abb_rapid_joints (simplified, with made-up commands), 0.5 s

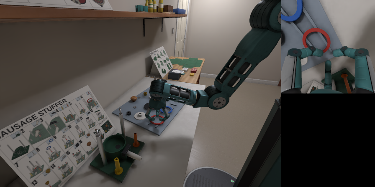R joints -24 16 92 -42 -107 -99, 457 92 910, 0 0 -100, -34 94 0, 29, tips 0 -23 137, 20 11 136, -20 11 136. Torso joints 776. Base. Camera 238 673 1414, 42 -77 -47, -89 -46 -5
MoveAbsJ [-24.0,16.0,92.3,-41.9,-106.7,-99.0], v10, fine, tool0;
g_MoveTo 29.1;
Set_thumb [0.0,-23.1,136.8];
Set_index [19.7,11.4,136.2];
Set_middle [-19.7,11.4,136.2];
Set_torso [775.8];
Set_base [0.0,0.0,0.0];

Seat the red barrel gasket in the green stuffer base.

MoveAbsJ [-24.1,15.8,91.4,-41.7,-105.8,-98.3], v20, fine, tool0;
g_MoveTo 28.9;
Set_thumb [0.0,-22.9,136.7];
Set_index [19.7,11.9,136.3];
Set_middle [-19.7,12.0,136.4];
